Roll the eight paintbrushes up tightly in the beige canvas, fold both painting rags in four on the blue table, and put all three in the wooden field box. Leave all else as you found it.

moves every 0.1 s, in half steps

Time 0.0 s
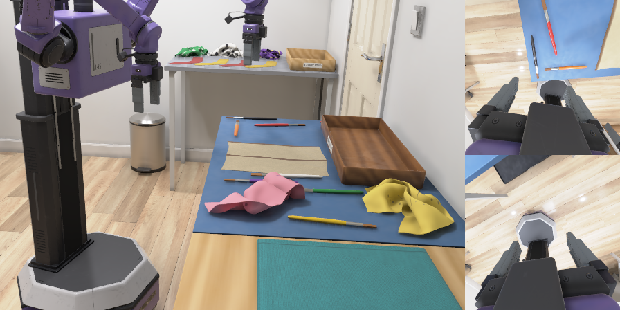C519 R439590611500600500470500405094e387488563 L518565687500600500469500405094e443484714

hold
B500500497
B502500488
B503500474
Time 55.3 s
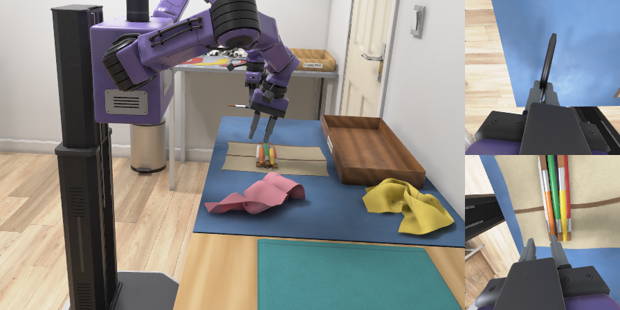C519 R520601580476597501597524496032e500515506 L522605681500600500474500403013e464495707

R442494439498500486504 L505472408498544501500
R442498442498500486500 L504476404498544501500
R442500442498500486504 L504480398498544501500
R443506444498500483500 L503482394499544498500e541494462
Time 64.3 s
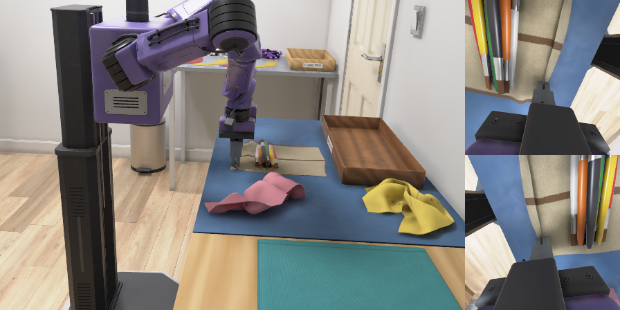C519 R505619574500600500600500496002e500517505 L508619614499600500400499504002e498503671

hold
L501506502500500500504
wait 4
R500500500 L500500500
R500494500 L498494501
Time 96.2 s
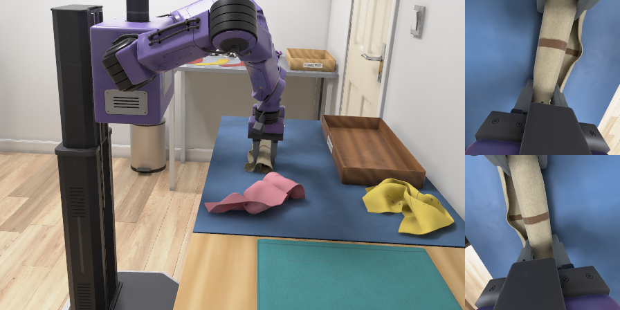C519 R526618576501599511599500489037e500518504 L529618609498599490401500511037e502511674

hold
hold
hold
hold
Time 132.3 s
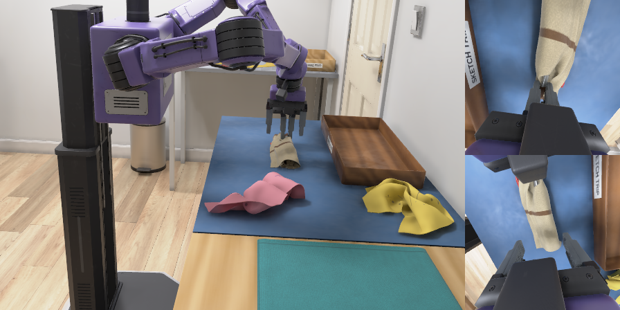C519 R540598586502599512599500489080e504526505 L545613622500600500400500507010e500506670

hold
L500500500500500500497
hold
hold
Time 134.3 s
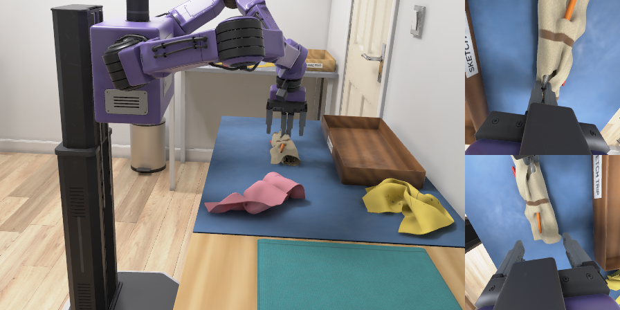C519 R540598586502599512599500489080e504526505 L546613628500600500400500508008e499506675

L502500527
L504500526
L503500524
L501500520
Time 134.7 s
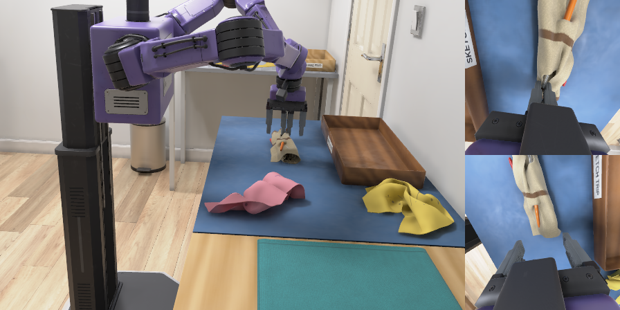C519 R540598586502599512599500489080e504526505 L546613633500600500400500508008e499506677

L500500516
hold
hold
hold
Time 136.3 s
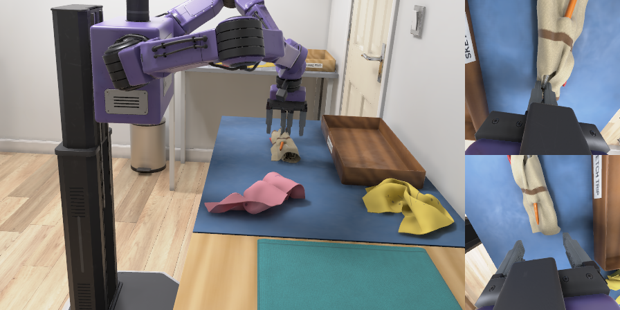C519 R540598586502599512599500489080e504526505 L546613634500600500400500508008e498505679

hold
hold
hold
hold
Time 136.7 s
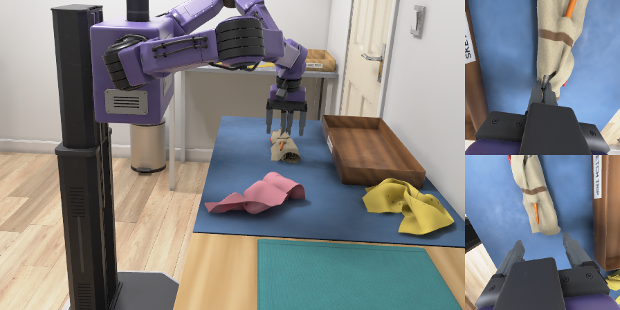C519 R540598586502599512599500489080e504526505 L546613634500600500400500508008e498505679

hold
hold
hold
hold
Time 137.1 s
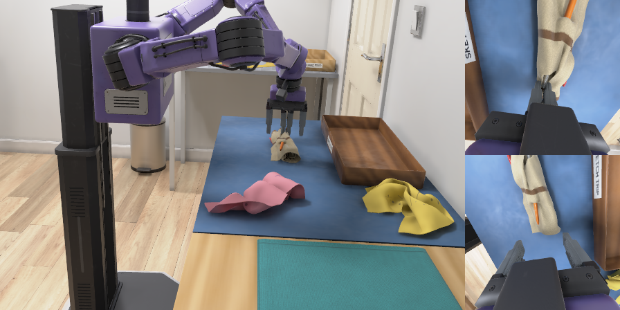C519 R540598586502599512599500489080e504526505 L546613634500600500400500508008e498505679

hold
hold
hold
hold
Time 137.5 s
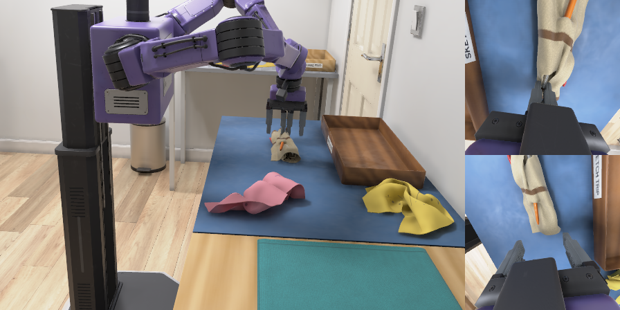C519 R540598586502599512599500489080e504526505 L546613634500600500400500508008e498505679

hold
hold
hold
hold
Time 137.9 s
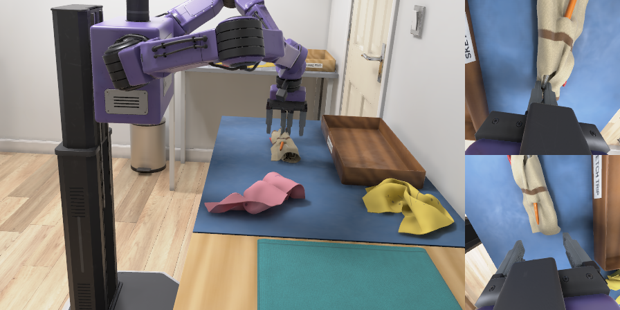C519 R540598586502599512599500489080e504526505 L546613634500600500400500508008e498505679

hold
hold
hold
hold
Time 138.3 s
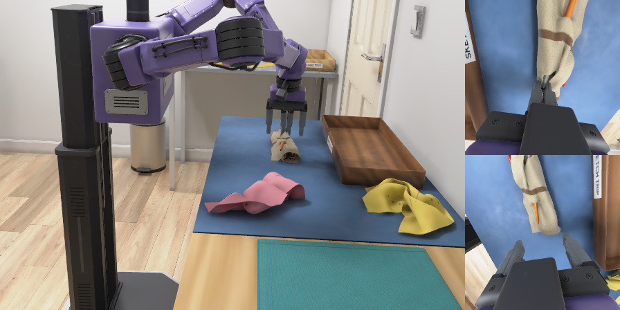C519 R540598586502599512599500489080e504526505 L546613634500600500400500508008e498505679

hold
hold
hold
hold
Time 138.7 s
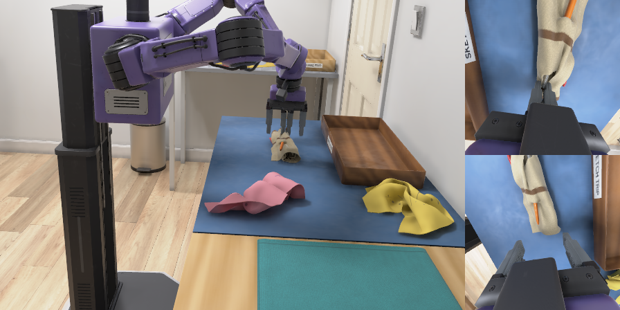C519 R540598586502599512599500489080e504526505 L546613634500600500400500508008e498505679

hold
hold
hold
hold
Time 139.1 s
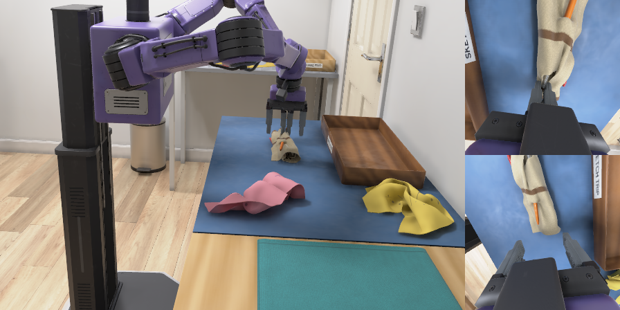C519 R540598586502599512599500489080e504526505 L546613634500600500400500508008e498505679

hold
hold
hold
hold
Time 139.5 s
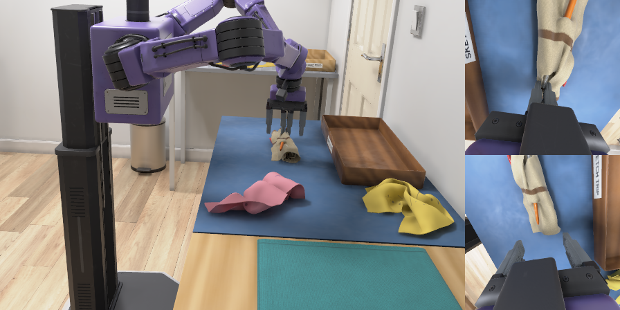C519 R540598586502599512599500489080e504526505 L546613634500600500400500508008e498505679

hold
hold
hold
hold
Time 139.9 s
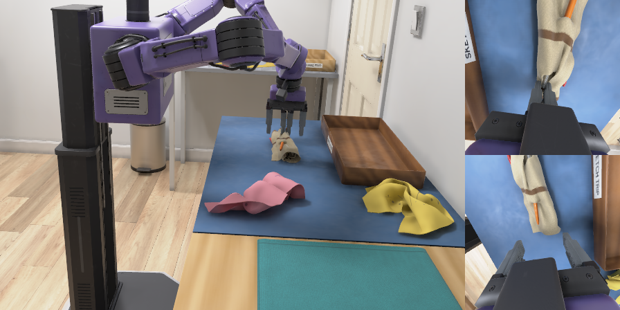C519 R540598586502599512599500489080e504526505 L546613634500600500400500508008e498505679

hold
hold
hold
hold
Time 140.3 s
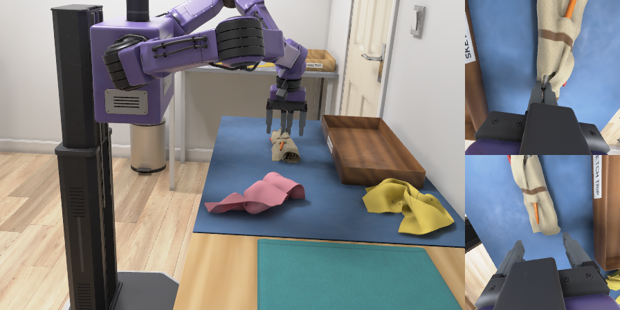C519 R540598586502599512599500489080e504526505 L546613634500600500400500508008e498505679

hold
hold
hold
hold
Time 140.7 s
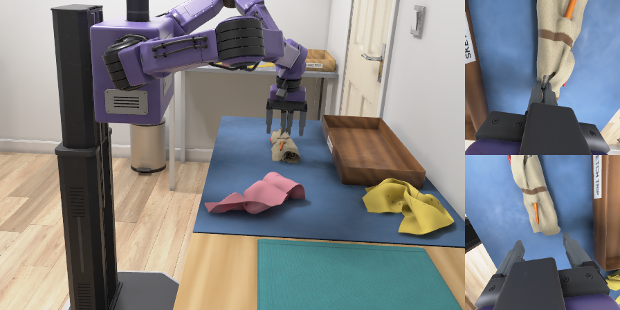C519 R540598586502599512599500489080e504526505 L546613634500600500400500508008e498505679

hold
hold
hold
hold
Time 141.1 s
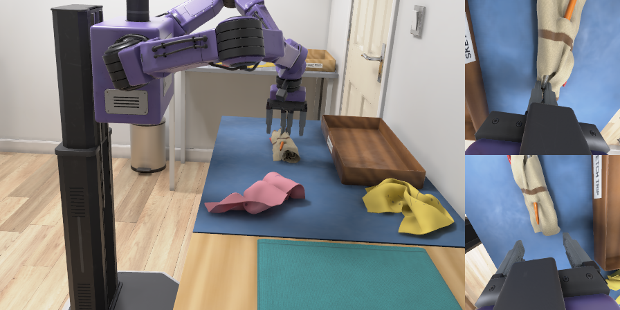C519 R540598586502599512599500489080e504526505 L546613634500600500400500508008e498505679

hold
hold
hold
hold
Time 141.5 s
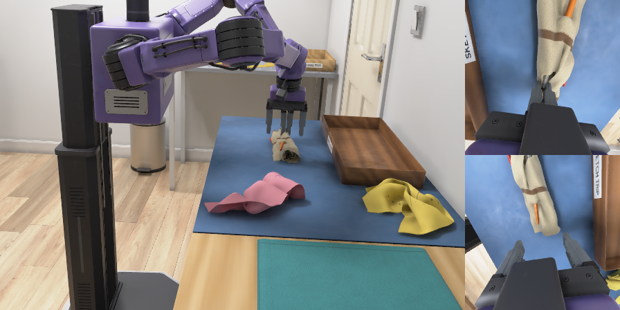C519 R540598586502599512599500489080e504526505 L546613634500600500400500508008e498505679

hold
hold
hold
hold
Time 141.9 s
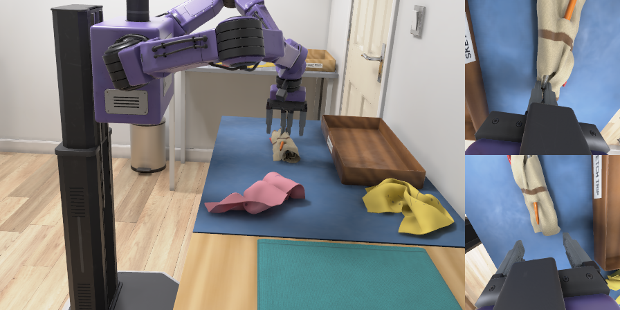C519 R540598586502599512599500489080e504526505 L546613634500600500400500508008e498505679

hold
hold
hold
hold
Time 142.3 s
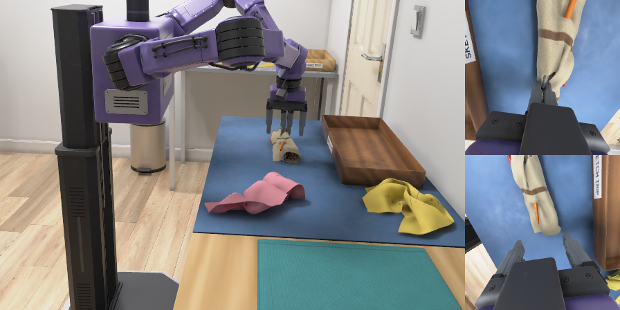C519 R540598586502599512599500489080e504526505 L546613634500600500400500508008e498505679

hold
hold
L500498500497498500500
L500498500493498501500
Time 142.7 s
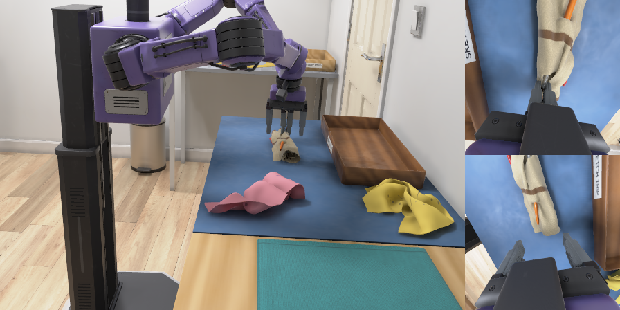C519 R540598586502599512599500489080e504526505 L546613634500600499400500508008e498505679

L501496502487498501500
L501496502484496500500
L501496502482496500500
L500496500482498500500
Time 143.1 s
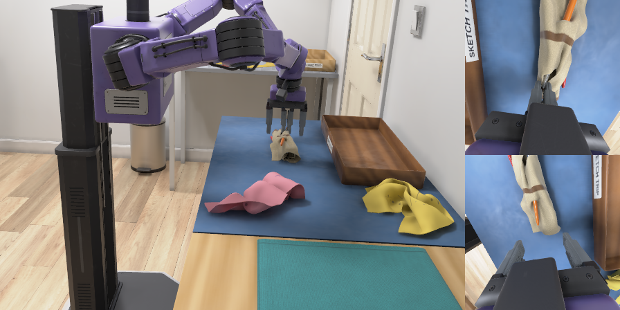C519 R540598586502599512599500489080e504526505 L546612634500600490400501508008e497507684

L500496500480498501500
L498496501483498502500
L498496501483498502500
L499496498487496501500
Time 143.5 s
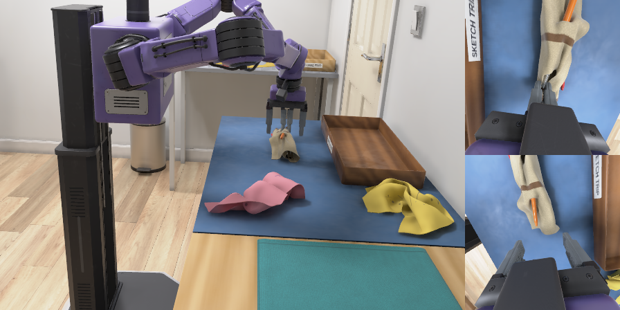C519 R540598586502599512599500489080e504526505 L546612634499598480400501508008e496510691

L499496498490496501500
hold
L500500500
hold
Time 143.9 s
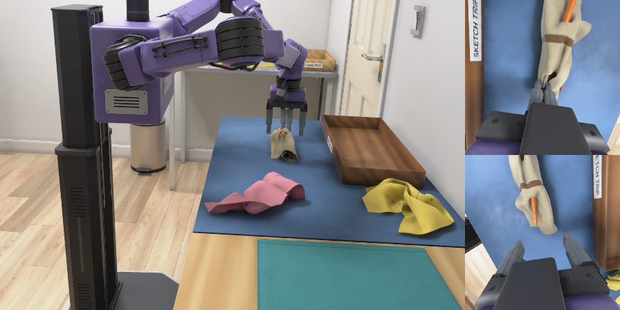C519 R540598586502599512599500489080e504526505 L546612634499597477400501508008e495511693

hold
hold
L500498500
hold
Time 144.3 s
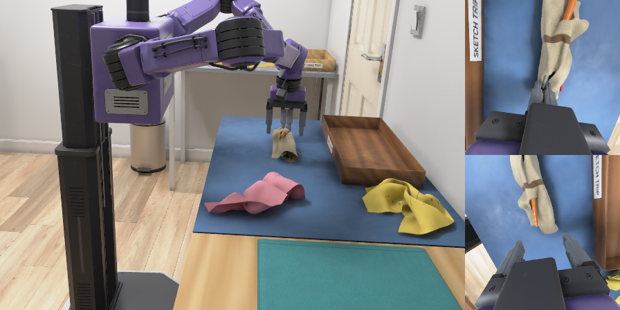C519 R540598586502599512599500489080e504526505 L546612634499597477400501508008e495511693

hold
hold
hold
hold
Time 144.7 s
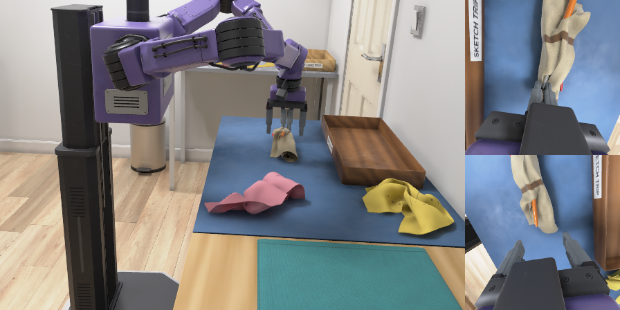C519 R540598586502599512599500489080e504526505 L546612634499597477400501508008e495511693

hold
hold
hold
hold
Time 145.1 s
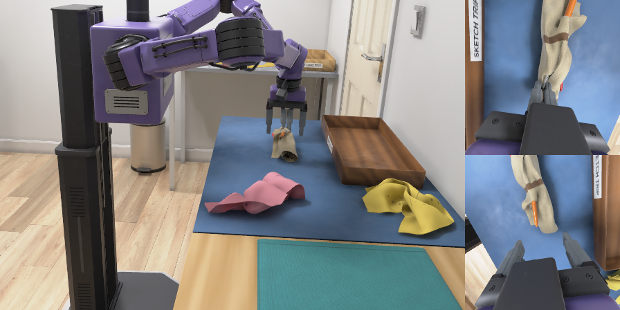C519 R540598586502599512599500489080e504526505 L546612634499597477400501508008e495511693

hold
hold
hold
hold
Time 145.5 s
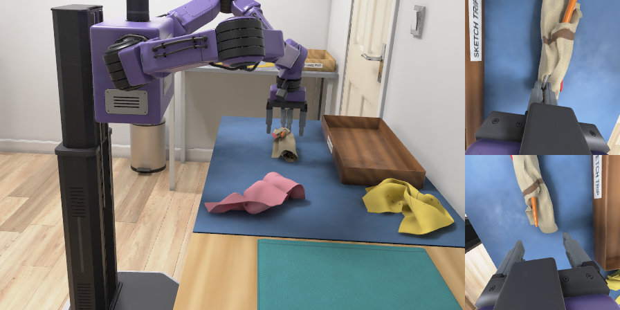C519 R540598586502599512599500489080e504526505 L546612634499597477400501508008e495511693

hold
hold
hold
hold
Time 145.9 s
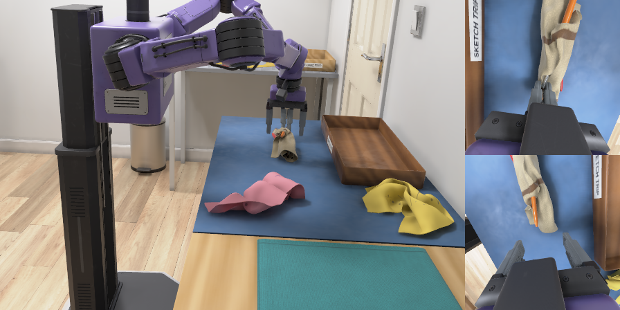C519 R540598586502599512599500489080e504526505 L546612634499597477400501508008e495511693

hold
hold
hold
hold
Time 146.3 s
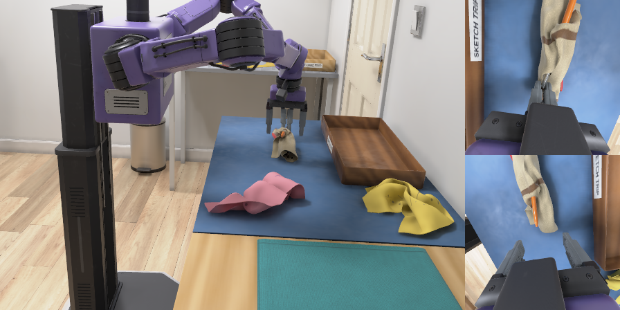C519 R540598586502599512599500489080e504526505 L546612634499597477400501508008e495511693

hold
hold
hold
hold
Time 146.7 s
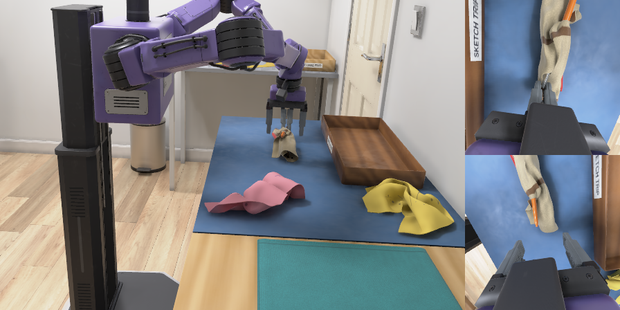C519 R540598586502599512599500489080e504526505 L546612634499597477400501508008e495511693

hold
hold
hold
hold
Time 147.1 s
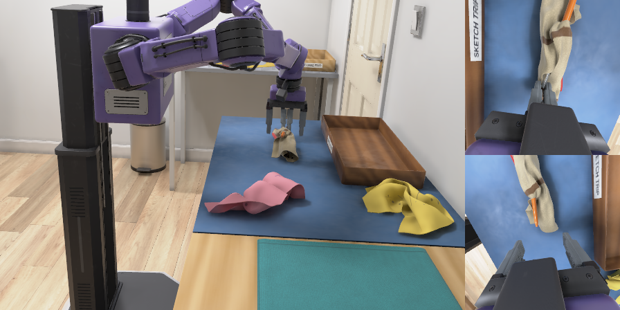C519 R540598586502599512599500489080e504526505 L546612634499597477400501508008e495511693

hold
hold
hold
hold
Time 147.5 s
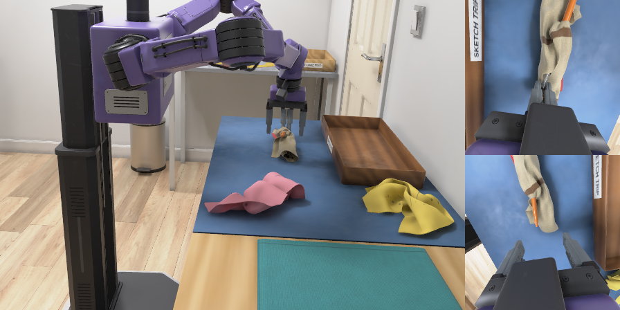C519 R540598586502599512599500489080e504526505 L546612634499597477400501508008e495511693

hold
hold
hold
hold
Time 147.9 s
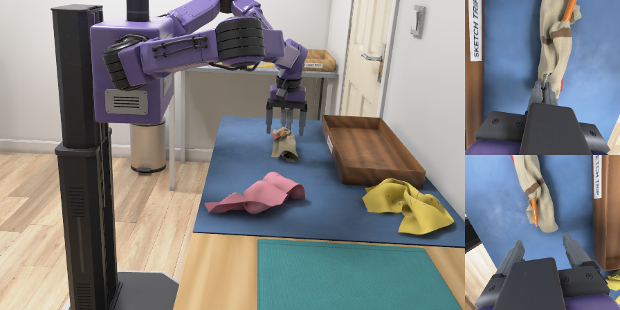C519 R540598586502599512599500489080e504526505 L546612634499597477400501508008e495511693

R500500506498502501497
R499502511
R500504521496504501500
R499508530493504501497
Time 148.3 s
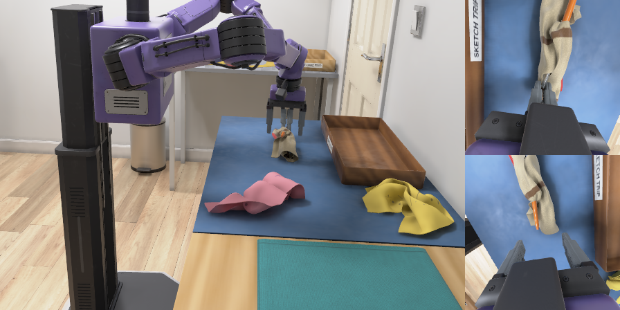C519 R540598588501599510599500487074e505525507 L546612634499597477400501508008e495511693

R500510534493504501500
R502512536493504501497
R500512534493504501500e517504544
R500516534493506501497
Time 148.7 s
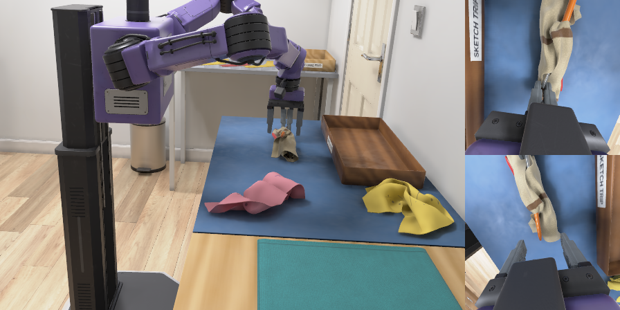C519 R540600594500600506599500485068e507525515 L546612634499597477400501508008e495511693

R499518533493506501500
R499520530493506501497
R500520521493504501500
R499518514494504500497
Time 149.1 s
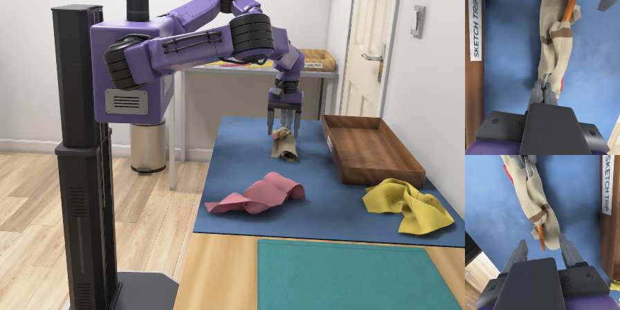C519 R540603599500600502598500482065e510525523 L546612634499597477400501508008e495511693

R500512506
R498506501499502498497
hold
R500500500500500500497
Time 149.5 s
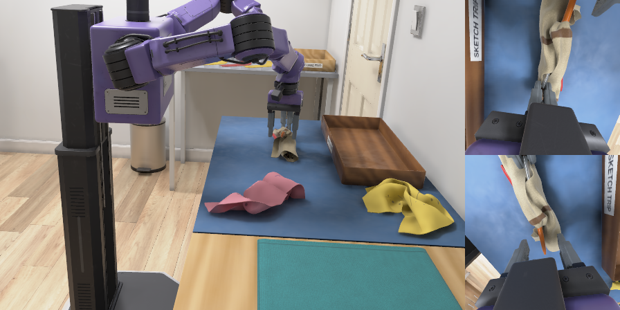C519 R540605599500600500598500481056e510525524 L546612634499597477400501508008e495511693

hold
R500500500500500500497
hold
R500500500500500500497
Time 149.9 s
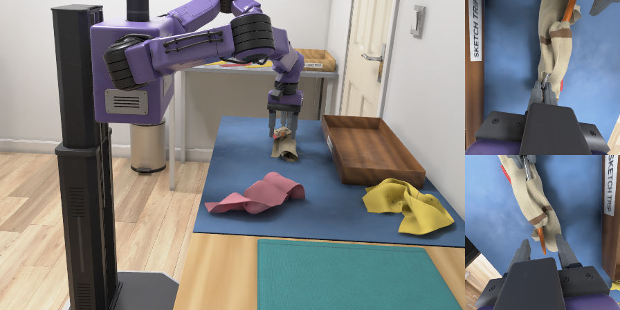C519 R540605599500600500598500481053e510526525 L546612634499597477400501508008e495511693

hold
R500498500500500500495
hold
R500500500500500500495
